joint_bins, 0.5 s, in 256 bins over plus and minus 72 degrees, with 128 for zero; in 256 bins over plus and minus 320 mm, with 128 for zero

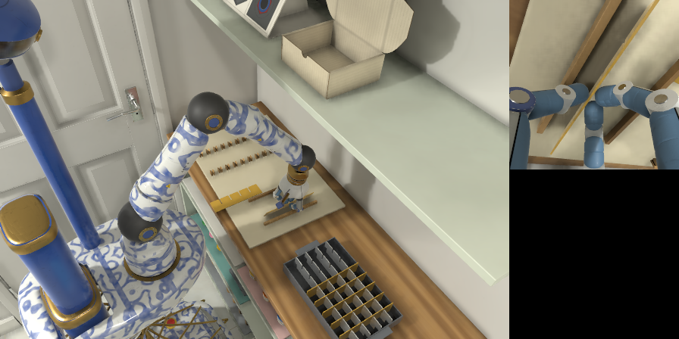R joints 5 34 -12 104 27 46 -116, 517 -60 47, 4 21 -98, 14 97 22, 6, tips 0 -14 142, 9 5 139, -8 4 139. Torso joints 538. Base. Camera -97 -723 1126, 41 57 -72, 80 -60 -1

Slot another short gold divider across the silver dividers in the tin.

111 126 119 128 113 125 147 11 128 128 128 128 128 129 128 128 129 128 128 128 128
